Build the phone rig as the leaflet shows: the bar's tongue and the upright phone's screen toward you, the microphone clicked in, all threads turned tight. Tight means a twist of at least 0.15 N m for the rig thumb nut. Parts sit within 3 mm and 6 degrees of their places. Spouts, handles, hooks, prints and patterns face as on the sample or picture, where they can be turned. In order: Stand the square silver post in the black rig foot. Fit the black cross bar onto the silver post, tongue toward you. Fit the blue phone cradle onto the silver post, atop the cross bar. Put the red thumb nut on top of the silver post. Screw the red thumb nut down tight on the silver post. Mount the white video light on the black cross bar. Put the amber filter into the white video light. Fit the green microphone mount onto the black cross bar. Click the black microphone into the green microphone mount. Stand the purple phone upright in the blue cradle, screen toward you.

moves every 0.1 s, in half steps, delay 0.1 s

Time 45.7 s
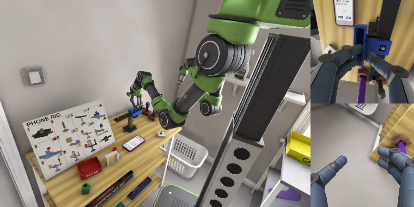C528 R565607569482593533485531406053t500464645i512534646m488534646e604612471 L485639495508599494423510563000t500510645i512493646m488493646e535602413

L502516498
L502516498503500503500
L503514495
L503510495
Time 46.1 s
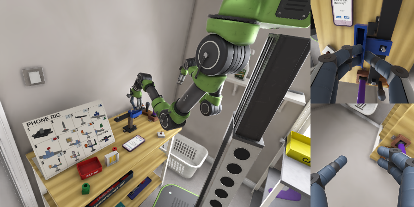C528 R565607569482593533485531406053t500464645i512534646m488534646e604612471 L485642495507600495423509563000t500510645i512493646m488493646e536603412

hold
hold
hold
Lt500493497i500507497m500507497
L502498498t500499500i500501500m500501500
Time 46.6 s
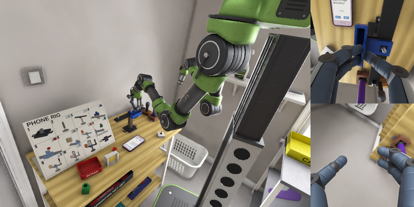C528 R565607569482593533485531406053t500464645i512534646m488534646e604612471 L486642494506600495423508563000t500509645i512493646m488493646e536603412

Lt500501500i500499500m500499500
L502494498t500503500i500498500m500498500
L502474498t500504499i500497499m500497499
L499450496t500508500i500492500m500492500
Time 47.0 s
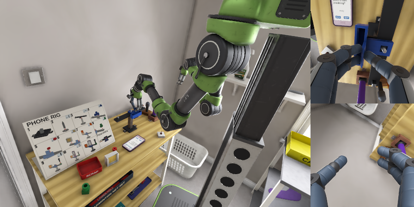C528 R565607569482593533485531406053t500464645i512534646m488534646e604612471 L486642494506600495423508563004t500512645i512491647m488491647e536603412

L497428486500498502500t500515500i500484500m500484500
L489422472500494502500t500522501i500477500m500477500
L479456443501488504500t500516501
L467502417501482504500
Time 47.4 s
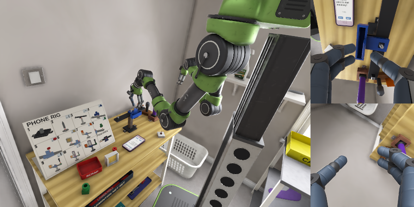C528 R565607569482593533485531406053t500464645i512534646m488534646e604612471 L485634493506600495422507562033t500527645i512477646m488477647e536603412

L460546398501478504500t500503500i500495500m500495500
L459568392501476504500
L459580392501476504500
L459584394501476504500
